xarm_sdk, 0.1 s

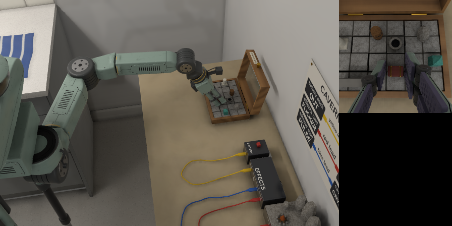R 814 352 852, 50 3 -86, 3 -100 -1, 29. Camera 590 -692 1976, 2 66 -75, 99 -9 -6
arm.set_servo_cartesian([813.7, 351.7, 852.1, -179.3, -30.2, 1.6])
arm.set_gripper_position(207)

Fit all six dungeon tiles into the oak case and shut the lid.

arm.set_servo_cartesian([813.6, 351.6, 852.1, -179.3, -30.2, 1.6])
arm.set_gripper_position(271)
